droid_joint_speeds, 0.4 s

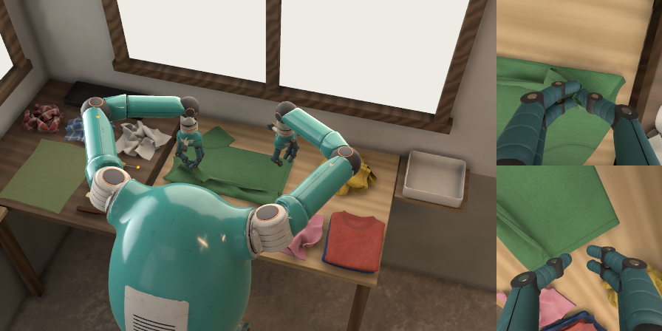R joints 98 52 -76 87 89 -83 86, 552 -148 860, 0 1 -100, 87 -50 0, 20, tips 0 -19 146, 12 18 147, -12 18 147. L joints 98 61 -81 103 100 -84 -23, 446 170 856, -21 0 -98, -8 100 2, 0, tips 0 5 142, 12 -7 144, -12 -7 144. Torso joints 431. Base. Camera -800 -470 2407, 63 21 -75, 30 -95 -2

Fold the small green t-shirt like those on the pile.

[0.00, 0.00, 0.00, 0.00, 0.00, 0.00, 0.00, 0.84, 0.000, 0.000, 0.000, 0.000, 0.000, 0.000, 0.000, 0.000, 0.000, -0.07, -0.34, -0.03, -0.75, 0.14, -0.17, -0.44, 1.00, 0.000, 0.000, 0.000, 0.000, 0.000, 0.000, 0.000, 0.000, 0.000, 0.000, 0.000, 0.000, 0.000]
